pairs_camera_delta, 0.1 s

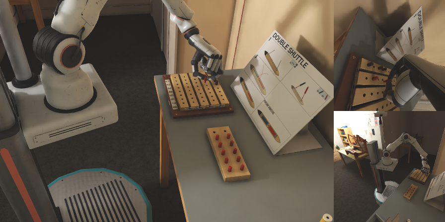R 164 -129 1334, -12 96 26, 93 20 -32, 0, tips 25 52 154, 27 79 156, 9 64 89, -14 60 80, -31 59 73. Camera 834, 2 -76 -66

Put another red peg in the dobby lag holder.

position x=+8 y=+4 z=+5 thumb thumb_x=+2 thumb_y=+9 thumb_z=-4 index index_x=+2 index_y=-10 index_z=-5 middle middle_x=+0 middle_y=+0 middle_z=+0 ring ring_x=+0 ring_y=+0 ring_z=+0 little little_x=+1 little_y=+0 little_z=+0
